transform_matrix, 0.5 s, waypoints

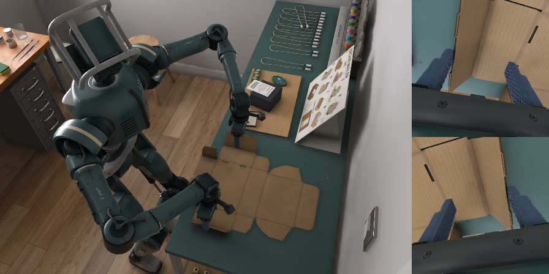R 448 -168 77, 1 2 -100, 0 -100 -2, 73. L 441 220 76, 0 -2 -100, 2 -100 2, 72. Base. Camera 700 -740 1220, -26 61 -75, 94 34 -5
right matrix: 1.000 -0.005 0.007 0.448 -0.005 -1.000 0.021 -0.168 0.006 -0.021 -1.000 0.077; gripper: 0.073
left matrix: 1.000 0.024 0.001 0.441 0.024 -0.999 -0.023 0.220 0.000 0.023 -1.000 0.076; gripper: 0.072
base: 0.000 0.000 0.000

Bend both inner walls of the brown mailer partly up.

right matrix: 1.000 0.002 0.010 0.447 0.000 -0.970 0.244 -0.118 0.010 -0.244 -0.970 0.077; gripper: 0.070
left matrix: 1.000 0.020 0.005 0.441 0.021 -0.968 -0.250 0.171 0.000 0.250 -0.968 0.077; gripper: 0.069
